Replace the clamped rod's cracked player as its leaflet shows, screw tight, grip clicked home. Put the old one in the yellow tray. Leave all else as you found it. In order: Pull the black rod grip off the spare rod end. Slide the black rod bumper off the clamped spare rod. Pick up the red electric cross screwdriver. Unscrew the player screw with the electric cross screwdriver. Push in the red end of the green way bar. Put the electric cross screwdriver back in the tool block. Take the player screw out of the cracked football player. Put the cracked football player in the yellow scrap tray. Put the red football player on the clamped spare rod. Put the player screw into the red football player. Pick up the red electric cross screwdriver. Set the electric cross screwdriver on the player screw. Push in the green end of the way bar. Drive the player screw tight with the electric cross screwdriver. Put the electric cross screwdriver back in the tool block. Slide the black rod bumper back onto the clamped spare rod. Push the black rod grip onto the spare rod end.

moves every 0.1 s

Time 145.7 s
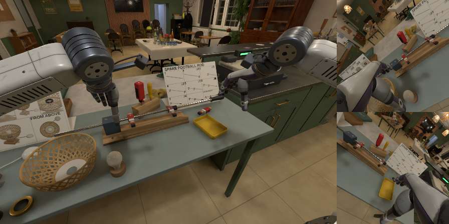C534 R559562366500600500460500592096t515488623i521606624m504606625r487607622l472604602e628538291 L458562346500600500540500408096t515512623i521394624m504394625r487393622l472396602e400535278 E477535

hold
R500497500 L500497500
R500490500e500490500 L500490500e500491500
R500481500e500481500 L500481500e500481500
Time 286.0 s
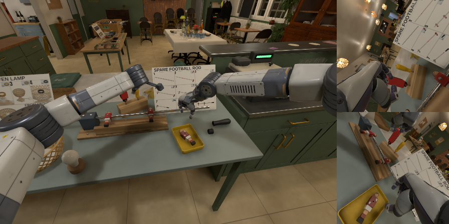C538 R522605386506600506435500576028t515517624i515577626m506543574r490540566l479539560e589529310 L456586412457585531493531405007t517469607i518437607m506457574r490460566l479461560e416562315 E502538

hold
Li500501501
Lt501503505i499496507m500500505r500500502
Lt501516514i498482516m499496522r499502515l501502506
Lt501530517i500467516m498473543r497485543l501498528
L500499500t498535511i502466508m498450543r496452553l497473546
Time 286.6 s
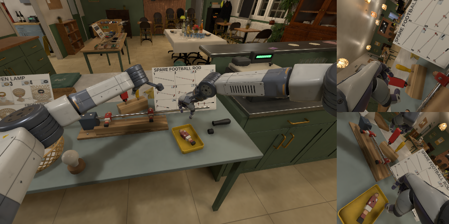C538 R522605386506600506435500576028t515517624i515577626m506543574r490540566l479539560e589529310 L456586412457585532493531405035t518484620i516417624m505452599r490461585l480464569e416562315 E502538

Lt497527503i503481501m499442527r498440538l492444538
Li504491498m500467508r500449512l492439514
Lt499506499i503496499m500482500r501479500l497464498
Lr500489498l500486495
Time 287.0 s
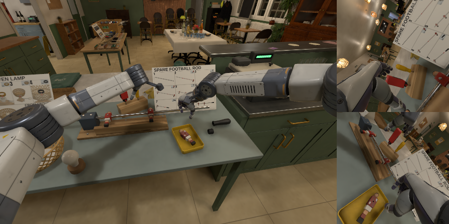C538 R522605386506600506435500576028t515517624i515577626m506543574r490540566l479539560e589529310 L456586412457585531493531405096t515511623i521395624m504398626r488398623l471402606e416562315 E502538

Ll500494497
L499500500
R498500501 L497500500500499500500l500497498 B500500498
R495500501500499500500 L494500500 B500501496
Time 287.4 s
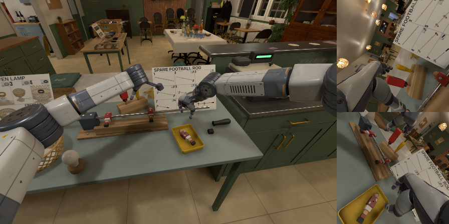C538 R522605386506600506435500576028t515517624i515577626m506543574r490540566l479539560e589529310 L456586412457585531493531405096t515512623i521394624m504394625r487393622l472396603e416562315 E502538

R492500502 L492501499500498500500 B499501493
R490500502500498500500 L489501498500498500500 B499501491
R488500502500498500500 L486500496500497500500 B500502489
R487500502500497500500 L483499496500497500500 B500502487
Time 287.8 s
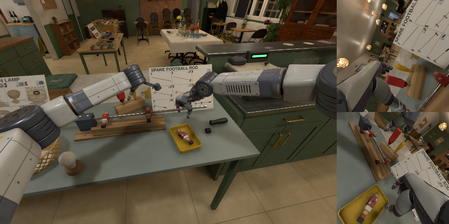C538 R518605387506600506433500574028t515517624i515577626m506543574r490540566l479539560e586530312 L452586411456585530496532405096t515512623i521394624m504394625r487393622l473398604e413562315 E502538

R483500503500497500500 L480501496500497500500e486498494 B499502485
R481499502500496500500 L478500494500497500500e484497493 B499502483
R479500501500496500500 L477499492500496500500 B500503481
R478500502500495500500 L474500492500495500500 B500503479
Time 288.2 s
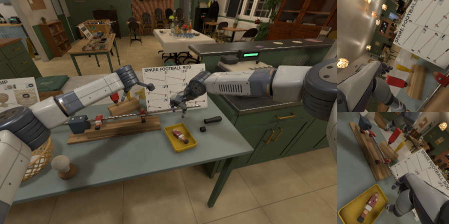C538 R511605388506600506430500571028t515517624i515577626m506543574r490540566l479539560e582532314 L444586409455585528500532405096t515512623i521394624m504394625r487393622l473398604e408561312 E502538

R476501503500495500500 L473501493500495500500 B499503478
R475501503500495500500e481505506 L471501492500495500500 B498504477
R474500501500495500500 L471499489500495500500 B499504476
R472499501501495500500 L469499488500495500500 B499504475
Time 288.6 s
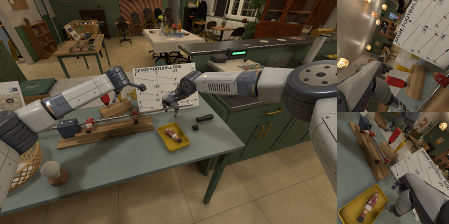C538 R502605388505600506425500566028t515517624i515577626m506543574r490540566l479539560e575534316 L433586405453585525506532405096t515512623i521394624m504394625r487393622l473398604e401562308 E502538

R472500501500495500500 L469500489500495500500 B499503475
R472501501500495500500 L470500489500495500500 B498504475
R472500501500495500500 L470500488500494500500e481498486 B499504475
R472500499500495500500 L470500487500494500500e482497486 B499504475
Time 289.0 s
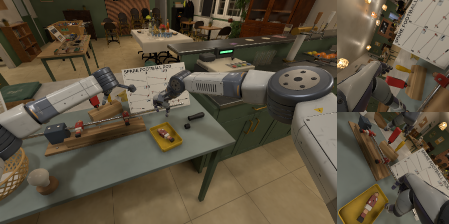C538 R491605388505600507421500561028t515517624i515577626m506543574r490540566l479539560e567538317 L422586400452585522512532406096t515512623i521394624m504394625r487393622l473398604e394562303 E502538

R472499499500494500500 L469500487500495500500e483496487 B498503475
R473500499500495500500 L472500487500495500500 B498503476
R475500498500495500500 L473499486500495500500 B499503477
R475500499500495500500 L474500487500495500500 B499503478
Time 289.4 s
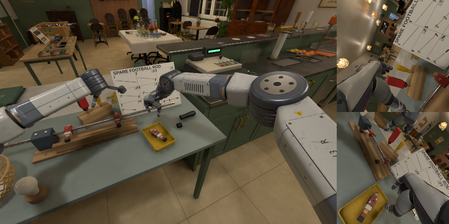C538 R481605388505600507417500556028t515517624i515577626m506543574r490540566l479539560e559541319 L411586395450585519519532407096t515512623i521394624m504394625r487393622l473398604e388561298 E502538

R477501499500495500500 L475501488499495500500 B498503479
R478500498500496500500e481504499 L478501488499496500500 B498503480
R480499497501497500500e483502499 L480499489500496500500 B499502482
R483499498501497500500e484501499 L482500490500497500500 B499502484
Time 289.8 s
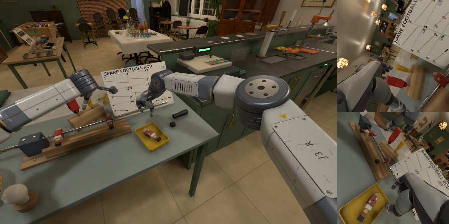C538 R473605387504600507414500551028t515517624i515577626m506543574r490540566l479539560e552543318 L402586390450585516524532408096t515512623i521394624m504394625r487393622l473398604e383561293 E502538

R485501499500497500500 L484500492500497500500 B499502486
R487501499500497500500 L487501492500498500500 B499502488
R489500498500498500500 L489500493500498500500 B499501491
R492500498 L491500495 B500500493
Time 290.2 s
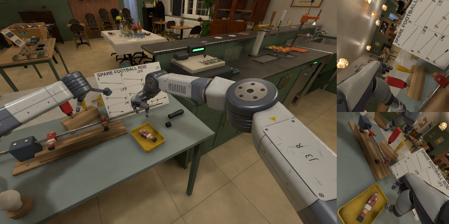C538 R467605386504600508412500547028t515517624i515577626m506543574r490540566l479539560e547545318 L397586387449585515527532409096t515512623i521394624m504394625r487393622l473398604e381561289 E502538

R495500499500499500500 L495499497500499500500 B500500495
L498500499
hold
R499499499
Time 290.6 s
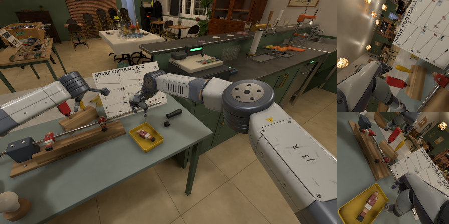C538 R466605386504600508412500547028t515517624i515577626m506543574r490540566l479539560e545546318 L395586386449585514528532409096t515512623i521394624m504394625r487393622l473398604e380561288 E502538

hold
hold
L500500500
hold
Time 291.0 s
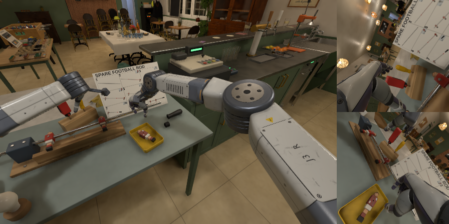C538 R466605386504600508412500547028t515517624i515577626m506543574r490540566l479539560e546545318 L395586386449585514528532409096t515512623i521394624m504394625r487393622l473398604e380561288 E502538

hold
hold
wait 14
L497499501500498499500t500490501i500508501m500506500r500506500l500506503
L493499503500497497500t500483501i500516501m500512500r500512500l500511505
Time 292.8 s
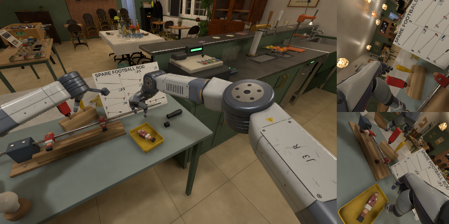C538 R466605386504600508412500547028t515517624i515577626m506543574r490540566l479539560e546545318 L395586386449585513529532410093t515507624i521399625m504397625r487397622l473402606e380561288 E502538

L487497507500493494500i500515501m500512500r500512500
L481496510501490491500t499494500i500505500m500512500r500511500
L475495512501487488500t499497500i500503500m500505500r500505500
L471495513501486487500i499500500m500500501r500504500
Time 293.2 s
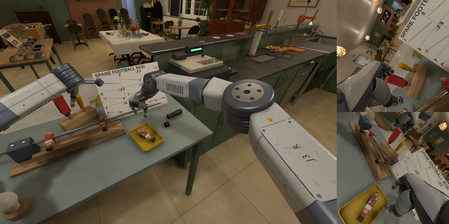C538 R466605386504600508412500547028t515517624i515577626m506543574r490540566l479539560e546545318 L387585390459591508545528415071t515496624i521410625m504410625r487409622l473411609e381561290 E502538

L469494514500485486500i500502500m500502500
L469494515500484486500
L469495514501484486500
L469495515501484486500
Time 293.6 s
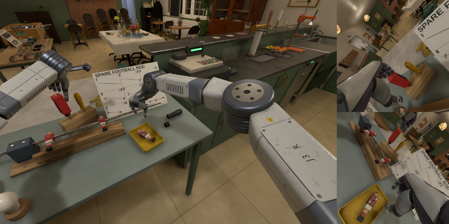C538 R466605386504600508412500547028t515517624i515577626m506543574r490540566l479539560e546545318 L378583394474597502563519425068t515495624i521411625m504411625r487411622l473411609e386559295 E502538

L468494514501484486500
L468494514501485487500
L471495513501486488500
L476496511501488490500
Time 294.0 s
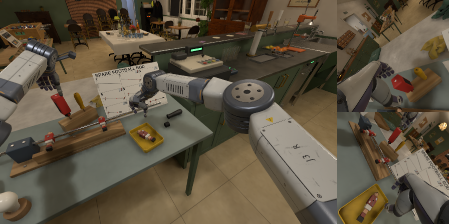C538 R466605386504600508412500547028t515517624i515577626m506543574r490540566l479539560e546545318 L365582400494600499581504441068t515495624i521411625m504412625r487411622l473411609e394555303 E502538

L483497508501491493500
L489498505501494496500
L494499502500497498500
L497499501
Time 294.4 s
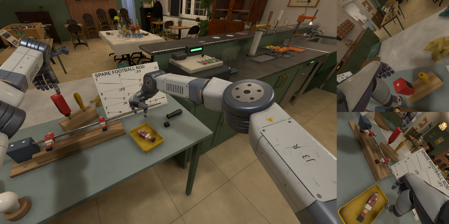C538 R466605386504600508412500547028t515517624i515577626m506543574r490540566l479539560e546545318 L362581401500600500585499447068t515495624i521411625m504412625r487411622l473411609e402549309 E502538

hold
hold
hold
L499505499
L498512499
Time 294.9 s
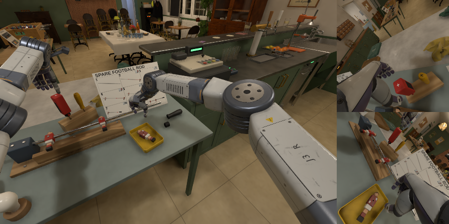C538 R466605386504600508412500547028t515517624i515577626m506543574r490540566l479539560e546545318 L362581401500600500585500447068t515495624i521411625m504412625r487411622l473411609e402549309 E502538

L497523499501501500500
L497531500
L497536499
L498535499500501500500
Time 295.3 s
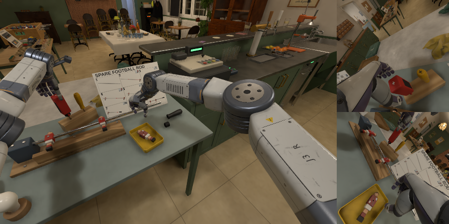C538 R466605386504600508412500547028t515517624i515577626m506543574r490540566l479539560e546545318 L360592401500600500585500447068t515495624i521411625m504412625r487411622l473411609e399556307 E502538

L500527500e495511496
L500517500
L500507500
hold
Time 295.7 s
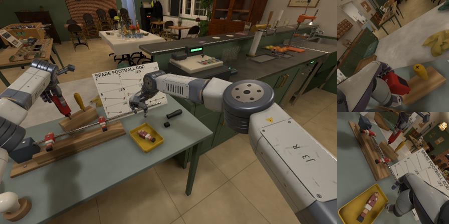C538 R466605386504600508412500547028t515517624i515577626m506543574r490540566l479539560e546546318 L360600401500600500584500446068t515495624i521411625m504412625r487411622l473411609e397559306 E502538

hold
Lt500495500i500505500m500505500r500505500l500504500
Ll500504500
Lt500495500i500505500m500505500r500505500l499502500
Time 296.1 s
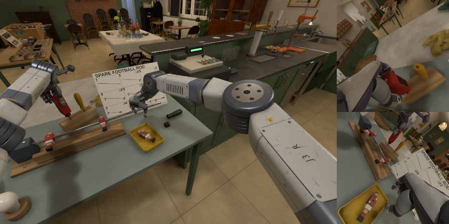C538 R466605386504600508412500547028t515517624i515577626m506543574r490540566l479539560e546546318 L360600401500600500584500446060t515491624i521416625m504416625r487415622l474417611e397560305 E502538

Lt500495500i500505500m500505500r500505500l499498499
Li500505500m500505500r500505500l499497498
Lt500496500i500505500m500505500r500505500l499497498
Lt500496500i500505500m500505500r500505500l499492498
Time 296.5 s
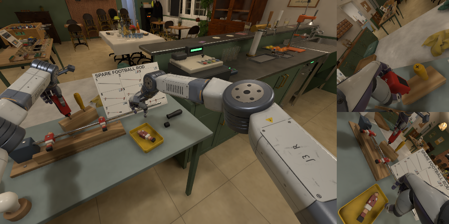C538 R466605386504600508412500547028t515517624i515577626m506543574r490540566l479539560e546546318 L360600401500600500584500446049t515486624i521422625m504422625r487421622l473418611e397560305 E502538

Lt500496500i500505500m500505500r500505500
Lt500496500i500505500m500505500r500505500
Lt500496500i500505500m500505500r500505500
Lt500496500i500505500m500505500r500505500
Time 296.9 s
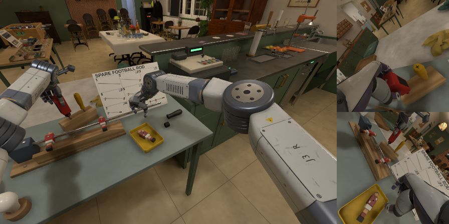C538 R466605386504600508412500547028t515517624i515577626m506543574r490540566l479539560e546546318 L360600401500600500584500446040t515482624i521427626m504427625r487427622l472410609e397560305 E502538

Lt500501500i500502500m500502500r500505500
Lt501485498i500507499m500503499r500504500
Lt503469491i499515496m500507497r500503500l500501500
Lt505458484i499521493m500510496l500502501
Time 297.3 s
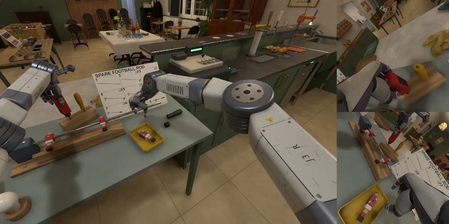C538 R466605386504600508412500547028t515517624i515577626m506543574r490540566l479539560e546546318 L360600401500600500584500446036t515479624i521428626m504427625r488432622l472411609e397560305 E502538

Lt504461485i499522493m500512496
Lt504461485i499525492m501515495r500502500l500502501
Li499526492
Ll501500500
hold
R499499500499501501500t500489500i500511500 L500496500
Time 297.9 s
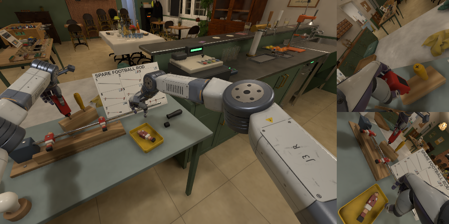C538 R466605386504600508412500547028t515517624i515577626m506543574r490540566l479539560e546546318 L360600401500600500584500446035t515478624i521427626m504427625r488434622l473412610e397560305 E502538

R498498501498503503500t500480500i500520500 L500490500
R497495501496505507500e506508501 L500478500
R496493501495508510500e509511502 L501463499
R496490501494510513500e512510502 L504451497
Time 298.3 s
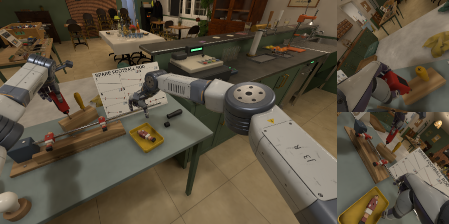C538 R465604386497600503415496552057t515498625i515596626m506543574r490540566l479539560e548548318 L360593401500600500584500446035t515478624i521427626m504427625r488434622l473412610e398556306 E502538

R495490501493511514500 L511446494
R495489501492512515500 L519452490500502501500
R494489501491512515500 L527461486500505500500
R494490502492512516500 L533474485500509500500
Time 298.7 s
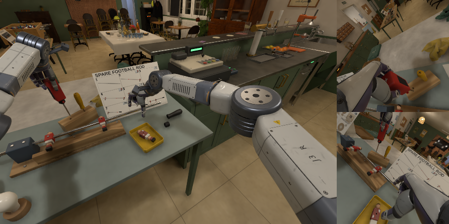C538 R462599386478597495425487565058t515497624i515596626m506543574r490540566l479539560e551549319 L366575398499600501583501444035t515478624i521427626m504427625r488434622l473412610e395551303 E502538

R493490501492512516500 L538483487500514500500
R494490501492513515500 L540491490499518500500e485504487
R493490501491512515500 L542495492499521500500
R494490501491512515500 L541497493499522499500
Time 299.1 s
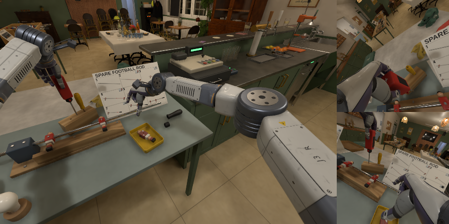C538 R458596387458590489441481578058t515497624i515596626m506543574r490540566l479539560e555551319 L381571394499600501569501428035t515478624i521427626m504427625r488434622l473412610e388553298 E502538

R494491501492512516500 L540499494500522499500
R494490501492513516500 L540498495500522499500
R493491500492512516500 L541497495500522500500
R493490500492512515500 L541497494499522500500
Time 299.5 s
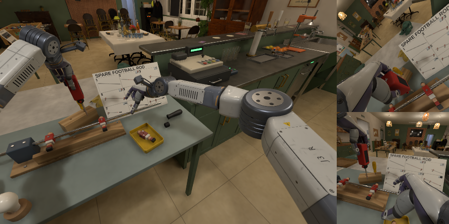C538 R455592387438578488458480589058t515497624i515596626m506543574r490540566l479539560e558551319 L397571392499600501545501411035t515478624i521427626m504427625r488434622l473412610e387556296 E502538

R493491500492512515500 L540496494500522500500
R493490500492513515500 L540497494500522499500e500502500
R492491500491512516500e493474497 L539497494500522499500e501500501
R491490499491512516500e485464495 L537497494499521499500
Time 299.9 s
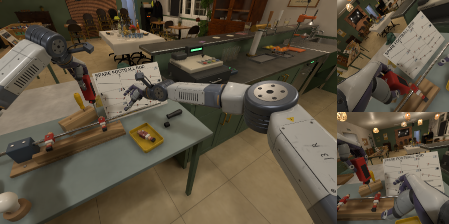C538 R451587387423563491476484596058t515497624i515596626m506543574r490540566l479539560e558545319 L411569390499600501518501402035t515478624i521427626m504427625r488434622l473412610e386556296 E502538

R492491500491512516500e477460492 L535496495500519500500t503462485
R492491499492512515500e474464491 L528497496500515500500
R492491499492512514500e474472491 L519498497500511500500
R490493501492512513500e477484493 L510499498
